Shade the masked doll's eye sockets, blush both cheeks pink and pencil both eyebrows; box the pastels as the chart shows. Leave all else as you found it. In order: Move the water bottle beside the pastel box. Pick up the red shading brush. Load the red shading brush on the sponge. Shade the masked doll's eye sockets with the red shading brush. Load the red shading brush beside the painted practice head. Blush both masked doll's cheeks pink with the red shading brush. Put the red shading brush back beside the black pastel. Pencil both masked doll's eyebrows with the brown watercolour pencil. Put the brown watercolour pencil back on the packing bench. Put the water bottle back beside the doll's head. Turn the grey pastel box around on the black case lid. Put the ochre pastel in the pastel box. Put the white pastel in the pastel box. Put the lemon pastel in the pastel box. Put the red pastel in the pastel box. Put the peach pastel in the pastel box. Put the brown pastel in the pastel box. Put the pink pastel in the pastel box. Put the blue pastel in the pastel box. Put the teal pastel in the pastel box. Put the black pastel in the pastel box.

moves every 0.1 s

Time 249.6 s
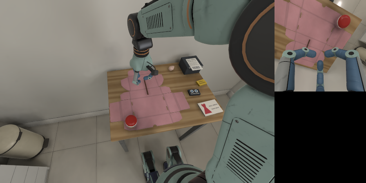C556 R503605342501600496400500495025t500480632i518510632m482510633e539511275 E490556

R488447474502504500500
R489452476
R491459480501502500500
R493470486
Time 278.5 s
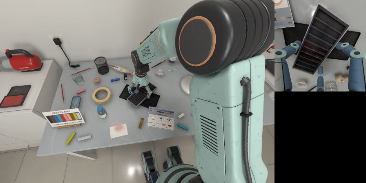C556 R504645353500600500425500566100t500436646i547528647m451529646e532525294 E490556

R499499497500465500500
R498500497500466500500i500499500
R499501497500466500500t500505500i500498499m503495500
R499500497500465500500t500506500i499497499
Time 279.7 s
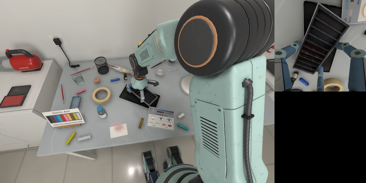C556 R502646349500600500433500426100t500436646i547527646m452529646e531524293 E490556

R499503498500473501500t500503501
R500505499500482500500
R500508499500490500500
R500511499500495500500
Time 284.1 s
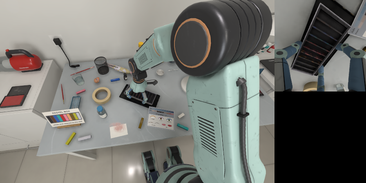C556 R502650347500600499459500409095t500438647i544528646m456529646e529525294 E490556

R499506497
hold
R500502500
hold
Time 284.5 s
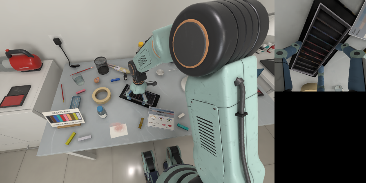C556 R501652346500600500460500408095t500438647i544528646m456529646e529526294 E490556

hold
Rt500508500i495495500m505495500
Rt500503500i498498500m502498500
Rt500499500i501501500m499501500
Rt500497500i503502500m497502500
Rt500496500i504502500m496502500
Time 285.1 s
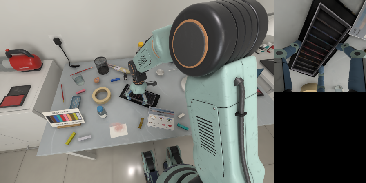C556 R501652346500600500460500408100t500436646i546530646m455530646e529526294 E490556

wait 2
Rt500498500m498501500
hold
Rt500497500m498502500
Rm498502500
R500500500t500497499
Rm498502500
Rt500496499m498503500
Ri501501500
hold
Ri502501500m497503499
R500498500t500496499
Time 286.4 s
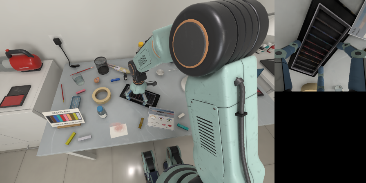C556 R501652346500600500460500408105t500433646i549531647m451530646e529526294 E490556

R500489500m497504499
R499479499500501500500t500511501i496495500m504495500
R499478492500510500500t500520501i491492500m510491501
R500483483500520500500i490493500m510491501
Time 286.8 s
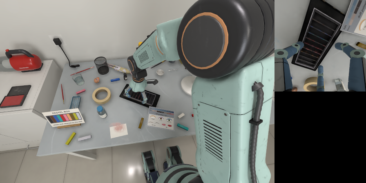C556 R501644344500600500451500413089t500445647i544526647m456526647e531522290 E490556

R500489477500528500500i490494500m510493500
R500493474500532500500t500504500i490494500m510494500
R499495472500534499500t500504500i490494500m510494500
R499495472499533499500t500510500i490494500m510494500
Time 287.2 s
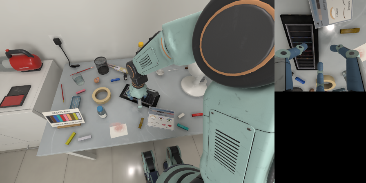C556 R501641332500600500417500445065t500453647i532519647m467519647e533516282 E490556

R500495472499534500500t500512500i491495500m509494500
R500495472500534500500t500512500i496497500m504497500
R499496473500534500500t500512500i497498500m503498500
R499496474500533500500t500502500i495497499m505497499
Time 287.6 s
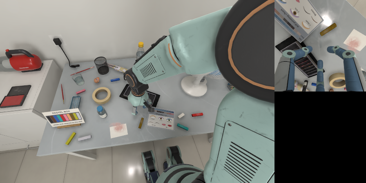C556 R500639320500600500400500492045t500468647i526515647m474515647e535512275 E490556

R500496475499531500500t500504500i499499500m502499500
R500496477499528500500t500503499i497498499m503498499
R500497483500521500500t500507498i493496498m506497498
R499498489500513500500t500502500i501501500m499501500
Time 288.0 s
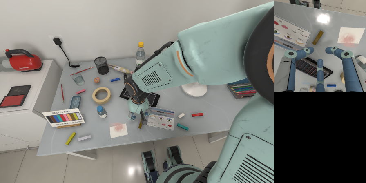C556 R500638312500600501404499528034t500473645i521512645m479512645e538509270 E490556

R500499495499506500500i503502501
hold
hold
R500500500500500500500
hold
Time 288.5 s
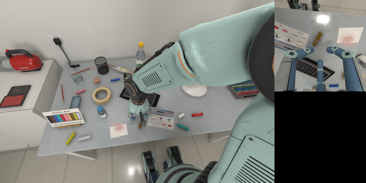C556 R500638311500600500405500532041t500472646i525514647m475514646e538509269 E490556

hold
R503510498500500498500
R506521496499500497500
R506528495499499497500
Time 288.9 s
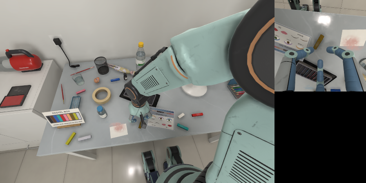C556 R502643310502600499405503531041t500472646i525514647m475514646e536511272 E490556

R506529495499499498500
R504525496500500499500
R502518498
R501510499
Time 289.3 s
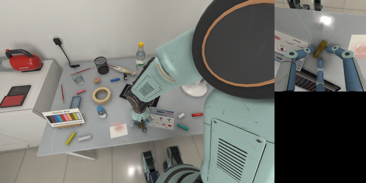C556 R503653308504600499405504531041t500472646i525514646m476514646e531515278 E490556

hold
hold
Rt500511500i490495500m509495500
hold
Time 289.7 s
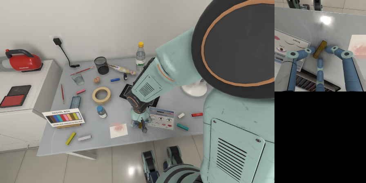C556 R503653308504600499405504531031t500477647i521512646m479512646e531515279 E490556

Rt500505500i491495500m509495500
Rt500504500m503498500
Rt500501500i500499500
Rt500506498i496497498m504498498
Rt500507497i493496497m507496497
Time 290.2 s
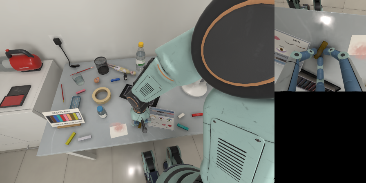C556 R503653308504600499405504531020t500482647i515509646m485509646e531515279 E490556

Ri493496497m506496497
R500501500t500507497i494495497
Ri497495498m503496498
hold
hold
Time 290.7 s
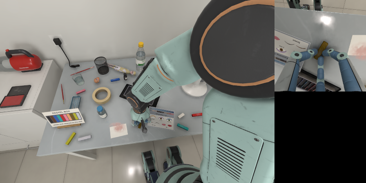C556 R503653308504600499405504531015t500483646i511508645m488509645e531515279 E490556

R500490502
R499481504500503500500i498495498m502495498
R499483506501513500500
R499490509501524500500
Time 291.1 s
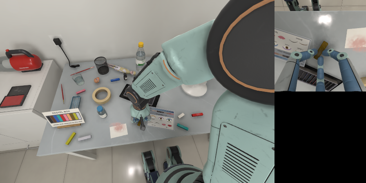C556 R503647310504600499410504543015t500483646i511508645m488508645e533513276 E490556

R498494513501530500500i496496497m504497498
R498495514501532500500
R498495515502532500500
R498494515502533500500
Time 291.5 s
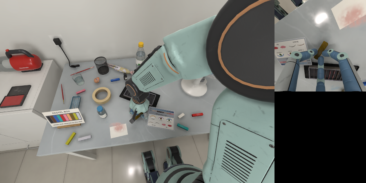C556 R503645316503600499435503576014t500483646i510508644m489509644e534513276 E490556

R498494515501533500500
R499495515501533500500
R499495515501532500500
R498495515501533500500
